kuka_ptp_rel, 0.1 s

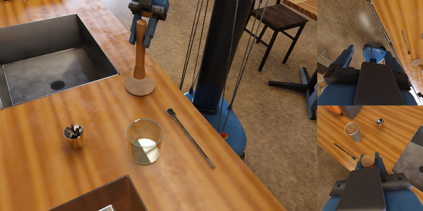R joints 2 -8 128 0 -73 -1, 524 -233 1097, 74 -2 -68, -3 -100 0, 29. L joints 0 50 66 0 -115 0, 682 215 1153, 0 0 -100, 0 -100 0, 94. Torso joints 817. Camera 1092 -48 1478, -68 -14 -72, -26 96 6

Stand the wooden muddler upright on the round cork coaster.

R: PTP_REL {A1 0.20, A2 -0.50, A3 -0.83, A4 0.16, A5 1.35, A6 -0.19}
R: GRIP(0.3)
L: PTP_REL {A1 -0.01, A2 -0.06, A3 0.17, A4 -0.01, A5 -0.09, A6 0.01}
